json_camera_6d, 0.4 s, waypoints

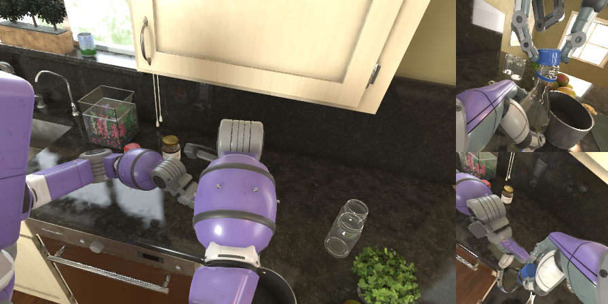R -4 116 623, -14 91 40, 17 -37 91, 23, tips 15 28 124, 23 66 125, 6 65 125, -10 43 55. L -16 230 692, 17 97 -16, -95 12 -29, 56, tips 16 -13 124, 21 -82 125, 4 -86 125, -13 -83 122. Camera 726, 9 -78 -62
{"right": {"position": [-0.004, 0.116, 0.623], "rotation": [-0.975, -0.196, 0.102, 0.170, -0.373, 0.912], "gripper": 0.023, "thumb": [0.015, 0.028, 0.124], "index": [0.023, 0.066, 0.125], "middle": [0.006, 0.065, 0.125], "ring": [-0.010, 0.043, 0.055]}, "left": {"position": [-0.016, 0.230, 0.692], "rotation": [0.259, -0.200, -0.945, -0.950, 0.124, -0.286], "gripper": 0.056, "thumb": [0.016, -0.013, 0.124], "index": [0.021, -0.082, 0.125], "middle": [0.004, -0.086, 0.125], "ring": [-0.013, -0.083, 0.122]}}

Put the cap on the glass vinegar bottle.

{"right": {"position": [-0.006, 0.122, 0.617], "rotation": [-0.976, -0.192, 0.106, 0.180, -0.424, 0.888], "gripper": 0.008, "thumb": [0.017, 0.057, 0.113], "index": [0.021, 0.050, 0.120], "middle": [0.006, 0.050, 0.119], "ring": [-0.010, 0.044, 0.055]}, "left": {"position": [-0.017, 0.230, 0.693], "rotation": [0.264, -0.201, -0.943, -0.949, 0.120, -0.291], "gripper": 0.041, "thumb": [0.018, -0.045, 0.116], "index": [0.020, -0.063, 0.122], "middle": [0.004, -0.076, 0.124], "ring": [-0.013, -0.078, 0.121]}}
